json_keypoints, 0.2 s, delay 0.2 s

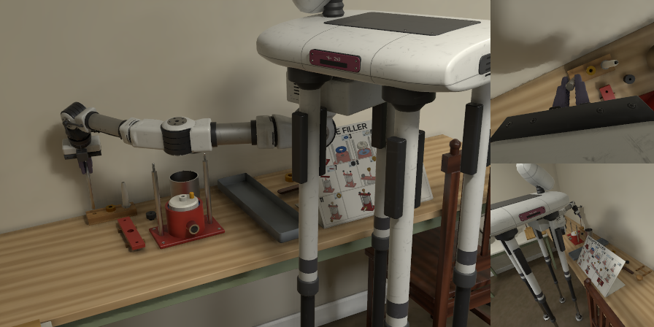R 880 368 184, 34 -19 -92, -50 -87 0, 11. Base. Camera -789 1124 894, 70 -60 -38, -66 -75 -5
{"arm": {"points": [839.7, 391.0, 294.9, 888.3, 381.4, 184.5, 872.6, 354.3, 184.4]}, "base": [0.0, 0.0, 0.000]}

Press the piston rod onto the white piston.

{"arm": {"points": [840.0, 391.4, 301.5, 885.8, 376.9, 191.1, 875.8, 359.5, 191.1]}}
